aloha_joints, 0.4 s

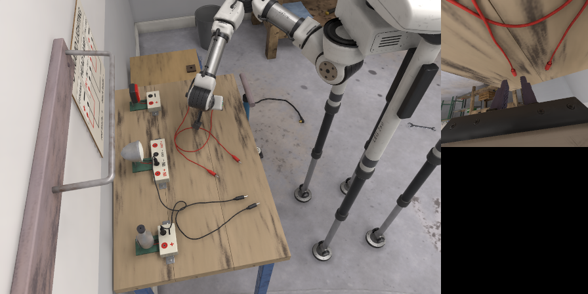R joints 57 107 -116 119 85 -99 -11, 604 -166 54, -22 -61 -76, 94 -33 -1, 26. Torso joints 616. Camera 717 757 992, -9 -61 -79, -98 18 -2
[0.995, 1.860, -2.020, 2.086, 1.478, -1.734, -0.200, 0.23, 0.616]

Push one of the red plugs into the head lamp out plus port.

[1.011, 1.854, -2.040, 2.101, 1.441, -1.716, -0.213, 0.23, 0.616]
